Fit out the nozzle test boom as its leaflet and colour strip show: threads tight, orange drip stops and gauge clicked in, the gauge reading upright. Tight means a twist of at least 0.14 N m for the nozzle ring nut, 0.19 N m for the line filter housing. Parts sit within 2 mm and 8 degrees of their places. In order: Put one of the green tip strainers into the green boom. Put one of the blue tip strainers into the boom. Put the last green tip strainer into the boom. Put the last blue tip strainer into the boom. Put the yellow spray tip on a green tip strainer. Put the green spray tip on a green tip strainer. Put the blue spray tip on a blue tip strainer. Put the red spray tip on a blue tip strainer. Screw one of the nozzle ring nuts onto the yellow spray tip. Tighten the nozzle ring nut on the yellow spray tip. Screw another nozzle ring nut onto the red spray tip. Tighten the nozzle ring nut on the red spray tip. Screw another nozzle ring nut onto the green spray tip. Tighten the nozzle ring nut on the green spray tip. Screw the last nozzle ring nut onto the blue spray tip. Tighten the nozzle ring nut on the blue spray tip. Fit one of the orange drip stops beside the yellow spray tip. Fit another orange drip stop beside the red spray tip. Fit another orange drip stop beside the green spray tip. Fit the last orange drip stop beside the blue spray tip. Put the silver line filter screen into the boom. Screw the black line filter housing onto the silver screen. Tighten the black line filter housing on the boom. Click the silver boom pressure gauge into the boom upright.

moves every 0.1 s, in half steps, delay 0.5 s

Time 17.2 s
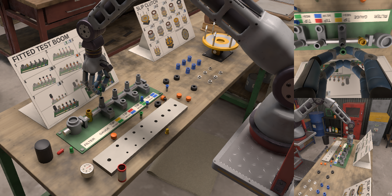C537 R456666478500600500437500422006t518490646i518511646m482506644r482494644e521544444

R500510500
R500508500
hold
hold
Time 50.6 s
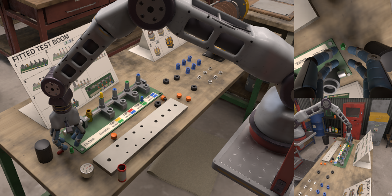C537 R436687425500600500410500456022t518481647i518519646m482519647r482481646e504560416

Rt500507497i500489496m500489495r500510496
Rt500511495i500484493m500484493r500514493
Rr500512494
R501494502t500511496
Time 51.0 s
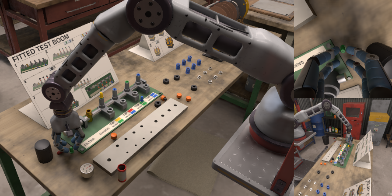C537 R436689425500600500410500456012t518487647i518514646m482514647r482486646e503561416

R504476507i500485494
R510456518500498500500
R516436533500496500500t500510496i500486494m500492497r500509497
R524426549500494500500t500508496i500487494m500494497r500507497
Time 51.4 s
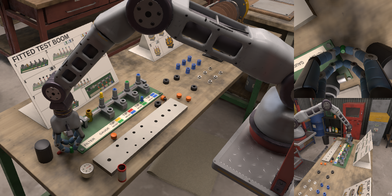C537 R436689425500600500410500456007t518489646i518512646m482505643r482493644e503561416

R535430565500490500500t500507497i500489496m500495498r500505498
R543444579500488500500t500506497i500490496m500497498r500504498
R546456588499486498500i500491497m500497499
R548462592499486498500r500504499
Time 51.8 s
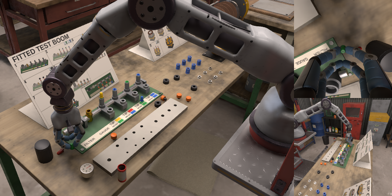C537 R438681429500600500411500454007t518489646i518512646m482505644r482493644e507554418

R548466594500486500500t500507497i500490496m500495498r500505498
R550470593500486500500t500508497i500488495m500493497r500506497
R551476595500484500500m500494497
R551482597500484500500
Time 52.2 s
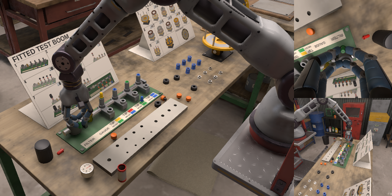C537 R446669443499600500414500448008t518489646i518512646m482506644r482493644e515543426

R551492597500486500500m500494498r500506498
R551504597501486497500
R551510597501486497500t500507497i500489496m500495498r500505498
R551512595500486500500i500490496m500496498r500504498
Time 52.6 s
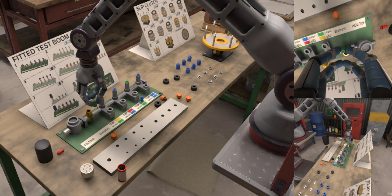C537 R456662463499600500421499439007t518489646i518512646m482506644r482493644e523537437

R549510589500486500500t500506498i500491497m500497499r500503499
R542508579500488500500t500505498i500492497m500498499
R532508563502490499500r500502499
R522508543502492499500t500505498i500493497m500499499
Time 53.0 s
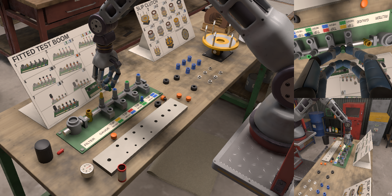C537 R469661487500600500429500430007t518489646i518512646m482505644r482493644e529537449

R511504522t500504499i500494498m500499500r500501500
hold
R500500500t500505498i500493497r500502499
Rt500504498i500495498m500500499r500501499
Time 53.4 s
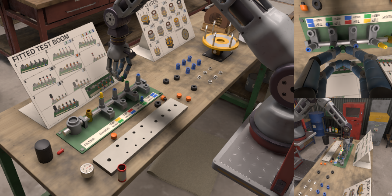C537 R478663503500600499435499424008t518489646i518512646m482506644r482493645e534540458

Rt500503499i500496499m500501500r500499500
Rt500502499i500497499
R500506500t500504499i500494498m500499500r500501500
R500512500t500505498i500492497m500497499r500503499
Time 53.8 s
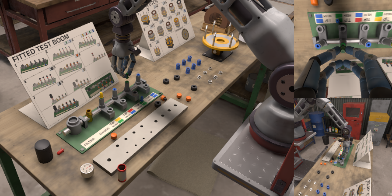C537 R480664507500600500437500422008t518488647i518512646m482506645r482492645e534541460

R500516500
R500514500i500494498m500499500r500501500
R500512500t500503499i500495498
R500510500m500501500r500499500
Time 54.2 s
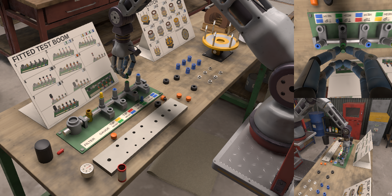C537 R480664507500600500437500422009t518488647i518513647m482507645r482492645e534541460

R500508500t500502499i500496499m500501500r500499500
R500506500i500497499m500502500r500498500
Rm500501501
Rt500504499i500494498m500499500r500501500
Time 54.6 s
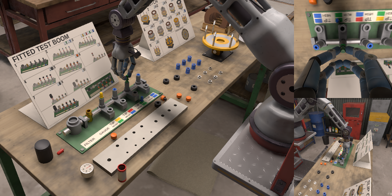C537 R480667507500600500437500422008t518489647i518513646m482507645r482492645e533543461

Rt500507497i500491496m500494498r500506498
Ri500490496m500493497r500507498
Rt500506498i500492497m500497499r500504499
Rt500504499i500494498r500501500
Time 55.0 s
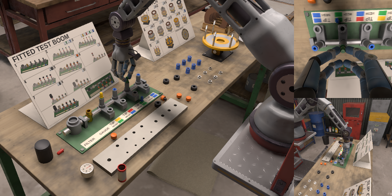C537 R480669507500600500437500422009t518488647i518513647m482508645r482491645e533543461

Rt500502500i500497500m500499500
Rt500500499i500501500m500500499r500500499
Rt500499500m500501500r500499500
hold
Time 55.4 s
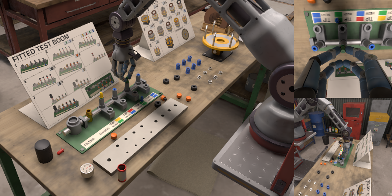C537 R480669507500600500437500422008t518489646i518512646m482506645r482493645e533543461

Rt500499500i500501500m500501500r500498500
Rt500498500i500502500m500503500r500497500
Rt500497500i500503500
Ri500502500m500505501r500497501
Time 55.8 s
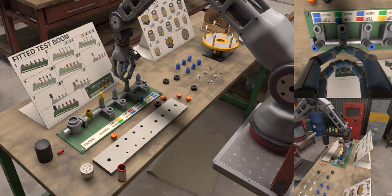C537 R480669507500600500437500422010t518488647i518514647m482507645r482492645e533543461

Ri500501500m500505501r500496501
Ri500499500m500505501r500496501
R500486500t500497500i500503500m500507501r500493501
R502470499m500506501
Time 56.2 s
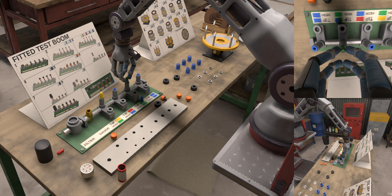C537 R480669507500600500437500422013t518486647i518515647m482509645r482490645e533543461

R516454491501498502500t500497500
R537452478500494500500t500499500i500501500m500501500r500499500
R557470468500492500500m500501500r500499500
R566504463500490500500
